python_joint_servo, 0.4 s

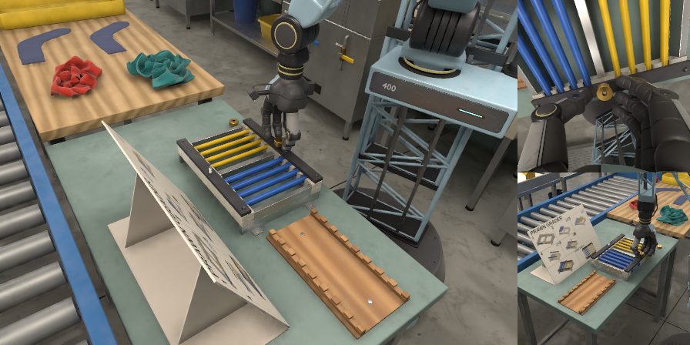R joints -10 33 -50 140 58 30 38, 403 -231 859, 0 0 -100, -61 -79 0, 39, tips 0 -32 176, 30 29 178, 0 30 178, -30 29 178. Torso joints 482. Base. Camera 1130 180 1415, -65 -42 -63, -58 81 5
arm.servo_j([-0.177, 0.584, -0.875, 2.441, 1.013, 0.521, 0.671])
arm.gripper.move(0.039)
arm.move_thumb(0.000, -0.032, 0.176)
arm.move_index(0.030, 0.029, 0.178)
arm.move_middle(0.000, 0.030, 0.178)
arm.move_ring(-0.030, 0.029, 0.178)
torso.move(0.482)
base.move(0.000, 0.000, 0.000)

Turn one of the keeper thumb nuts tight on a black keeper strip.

arm.servo_j([-0.005, 0.503, -0.685, 2.442, 0.840, 0.423, 0.015])
arm.gripper.move(0.038)
